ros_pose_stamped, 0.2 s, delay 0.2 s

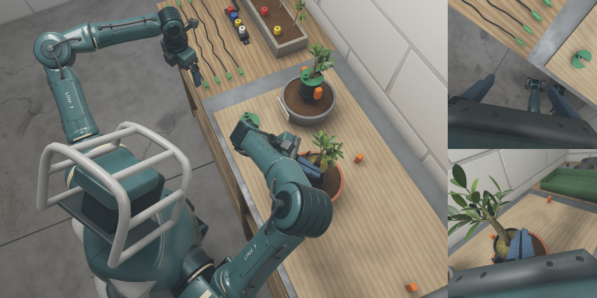R 442 -171 1038, 40 -77 -49, -88 -47 1, 2. L 437 342 1013, 0 0 -100, 0 -100 0, 110. Base. Camera 65 -345 1922, 26 39 -88, 72 -69 -9
right_pose: {position: {x: 0.4417, y: -0.1710, z: 1.0380}, orientation: {x: 0.742, y: -0.443, z: 0.428, w: 0.264}}
right_gripper: {position: 0.0023}
left_pose: {position: {x: 0.4367, y: 0.3417, z: 1.0131}, orientation: {x: 1.000, y: 0.000, z: 0.001, w: 0.000}}
left_gripper: {position: 0.1100}
base: {forward: 0.0000, left: 0.0000, turn_left: 0.000}

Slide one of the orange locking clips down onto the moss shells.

right_pose: {position: {x: 0.4417, y: -0.1711, z: 1.0390}, orientation: {x: 0.744, y: -0.443, z: 0.425, w: 0.263}}
right_gripper: {position: 0.0133}
left_pose: {position: {x: 0.4370, y: 0.3417, z: 1.0128}, orientation: {x: 1.000, y: 0.000, z: 0.000, w: 0.000}}
base: {forward: 0.0000, left: -0.0001, turn_left: 0.000}
